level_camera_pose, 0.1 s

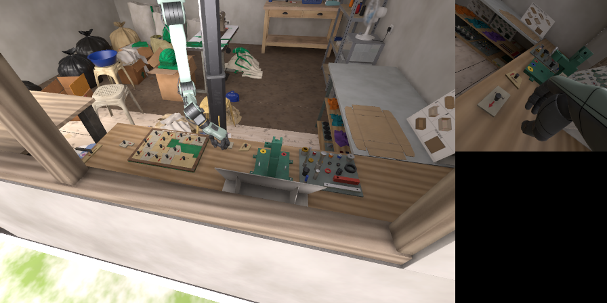R -66 810 870, -1 100 0, 98 1 -22, 25, tips 20 34 149, 30 78 150, 9 78 150, -13 48 79. Base. Camera 886, -2 70 71, 100 2 0
R484702468499600500598501478025t500500500i500500500m500500500r500500500 B500500500

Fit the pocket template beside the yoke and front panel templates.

R499702471500600500600500502025t500499500m500499500
